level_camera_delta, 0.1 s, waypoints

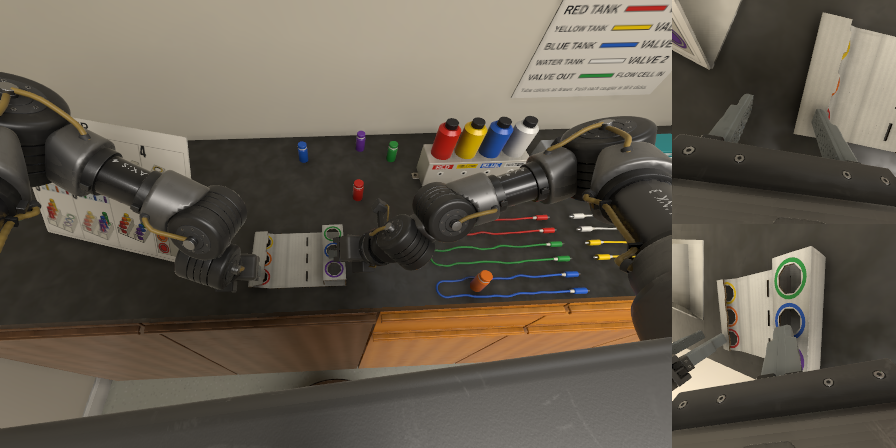R -2 592 318, -58 76 30, 82 52 24, 0. L -214 604 280, -10 93 34, 100 9 4, 72. Base. Head -7 56. Camera 643, 0 83 56, 100 0 0

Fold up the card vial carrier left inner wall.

R501513500499500498500 L512499503500500492508 E500499
